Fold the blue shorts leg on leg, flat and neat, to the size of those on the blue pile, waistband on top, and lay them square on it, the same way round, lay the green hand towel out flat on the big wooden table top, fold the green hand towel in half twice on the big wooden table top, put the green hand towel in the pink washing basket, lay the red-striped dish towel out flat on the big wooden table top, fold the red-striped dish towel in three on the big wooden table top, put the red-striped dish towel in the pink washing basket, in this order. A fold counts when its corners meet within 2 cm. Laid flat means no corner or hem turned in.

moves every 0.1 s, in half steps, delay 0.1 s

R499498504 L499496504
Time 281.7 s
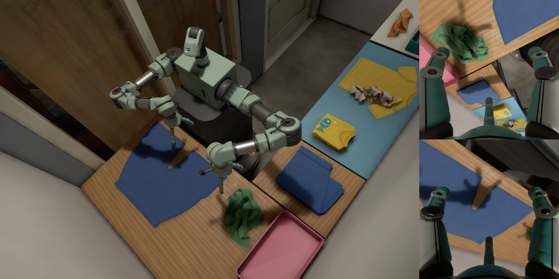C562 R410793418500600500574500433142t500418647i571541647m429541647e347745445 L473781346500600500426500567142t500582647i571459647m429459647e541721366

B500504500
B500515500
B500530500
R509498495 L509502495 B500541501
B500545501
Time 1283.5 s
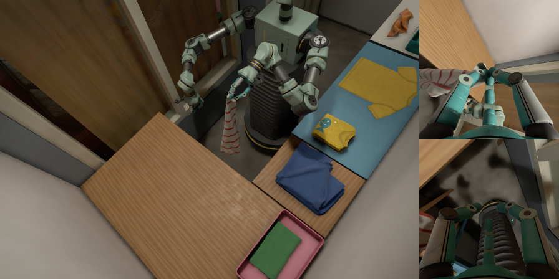C562 R424825471500600500524500597033t500476647i521512647m479512647e433769542 L487733418431538438478408468000t500507648i501497646m492497649e567749412

B510500500
hold
hold
hold
hold
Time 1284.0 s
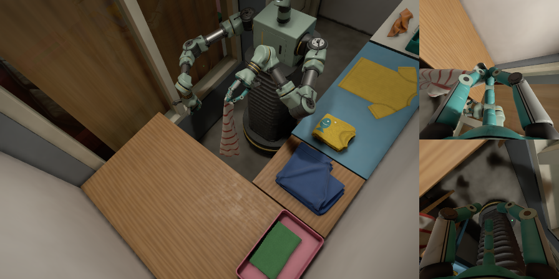C562 R422825470500600500524500597033t500476647i521512647m479512647e431769540 L486732416431537438478408469000t500507648i501497646m492497649e565749410

hold
hold
hold
hold
hold
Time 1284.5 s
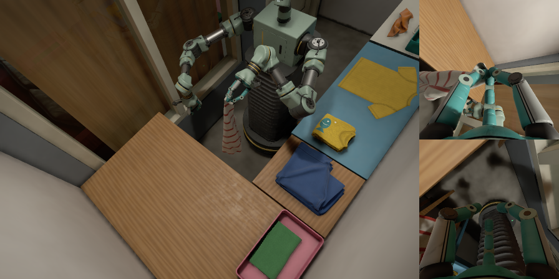C562 R422825469500600500524500597033t500476647i521512647m479512647e432769540 L485733416431538438478408468000t500507648i501497646m492497649e565749410

hold
hold
hold
hold
hold
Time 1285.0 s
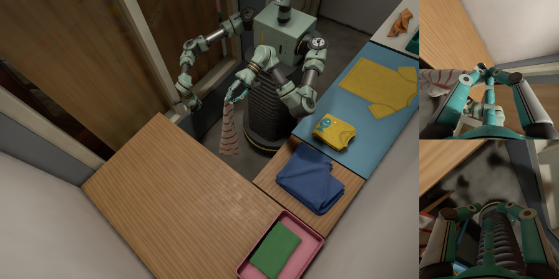C562 R422825470500600500524500597033t500476647i521512647m479512647e432769540 L486732416431538438478408468000t500507648i501497646m492497649e565749410

hold
hold
hold
hold
hold
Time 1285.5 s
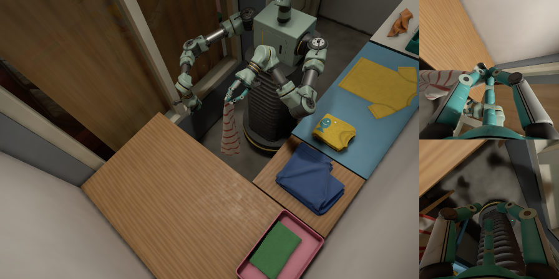C562 R422825470500600500524500597033t500476647i521512647m479512647e432769540 L486732416431538438478408468000t500507648i501497646m492497649e565749410

hold
hold
hold
hold
hold
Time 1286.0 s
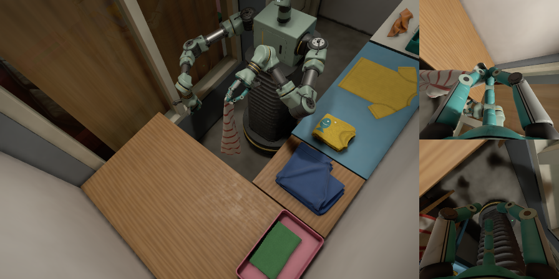C562 R422825470500600500524500597033t500476647i521512647m479512647e432769540 L486732416431538438478408468000t500507648i501497646m492497649e565749410

hold
hold
hold
hold
hold
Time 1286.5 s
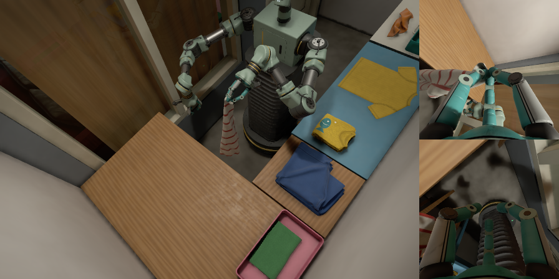C562 R422825470500600500524500597033t500476647i521512647m479512647e432769540 L486732416431538438478408468000t500507648i501497646m492497649e565749410

hold
hold
hold
hold
hold
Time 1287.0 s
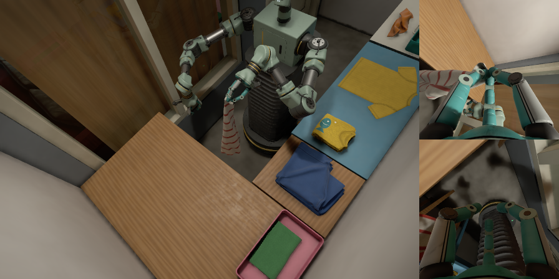C562 R422825470500600500524500597033t500476647i521512647m479512647e432769540 L486732416431538438478408468000t500507648i501497646m492497649e565749410

hold
hold
hold
hold
hold
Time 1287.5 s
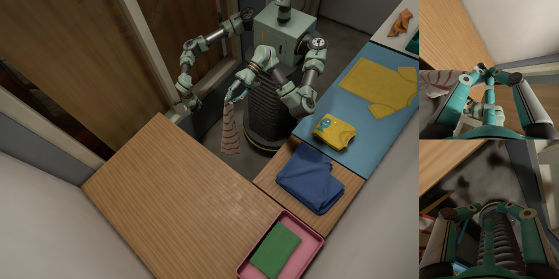C562 R422825470500600500524500597033t500476647i521512647m479512647e432769540 L486732416431538438478408468000t500507648i501497646m492497649e565749410

hold
hold
hold
hold
hold
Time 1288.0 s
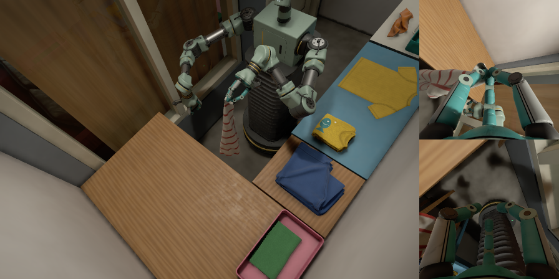C562 R422825470500600500524500597033t500476647i521512647m479512647e432769540 L486732416431538438478408468000t500507648i501497646m492497649e565749410

hold
hold
hold
hold
hold
